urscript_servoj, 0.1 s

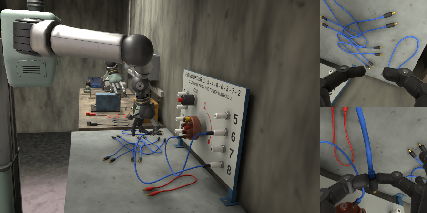R joints 88 32 -103 111 -72 -19 42, 507 -111 202, 22 4 -97, -56 82 -9, 8, tips 0 -15 128, 23 77 145, 0 10 130, -23 77 146. L joints 120 90 -129 110 -64 12 22, 443 428 255, 20 -34 -92, 1 94 -35, 24, tips 0 22 129, 23 -103 129, 0 -20 130, -23 -103 129. Torso joints 927. Base. Camera 224 -1206 602, 28 93 -23, 96 -27 6
servoj([1.5275, 0.5622, -1.7948, 1.9357, -1.2565, -0.3331, 0.7374]) # right
rq_move(240) # right
set_thumb([0.000, -0.015, 0.128]) # right
set_index([0.023, 0.077, 0.145]) # right
set_middle([0.000, 0.010, 0.130]) # right
set_ring([-0.023, 0.077, 0.146]) # right
servoj([2.1011, 1.5772, -2.2505, 1.9222, -1.1146, 0.2027, 0.3890]) # left
rq_move(206) # left
set_thumb([0.000, 0.022, 0.129]) # left
set_index([0.023, -0.103, 0.129]) # left
set_middle([0.000, -0.020, 0.130]) # left
set_ring([-0.023, -0.103, 0.129]) # left
set_torso([0.927])
set_base([0.000, 0.000, 0.0000])

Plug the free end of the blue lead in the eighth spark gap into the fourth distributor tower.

servoj([1.4927, 0.5356, -1.7729, 1.8336, -1.2263, -0.4182, 0.9132]) # right
rq_move(255) # right
set_thumb([0.000, -0.006, 0.122]) # right
set_index([0.023, 0.074, 0.146]) # right
set_middle([0.000, -0.007, 0.120]) # right
set_ring([-0.023, 0.074, 0.146]) # right
rq_move(207) # left
set_middle([0.000, -0.019, 0.130]) # left
